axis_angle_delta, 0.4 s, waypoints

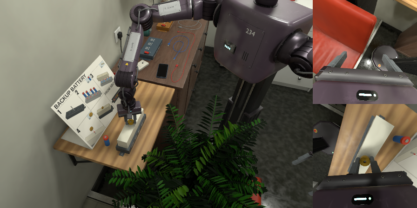R 512 -222 961, 0 0 -100, 93 -37 0, 31. L 139 446 1060, 49 -28 -83, -47 -88 3, 110. Base. Camera 816 441 1879, -39 -55 -74, -82 57 1

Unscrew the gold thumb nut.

right position: 0.0 -0.1 0.2; rotation: 0.00 0.00 1.00 31.9; gripper: 0.0
left position: 0.0 0.0 0.0; rotation: 0.80 -0.60 0.03 0.1
base: 0.0 0.0 0.0
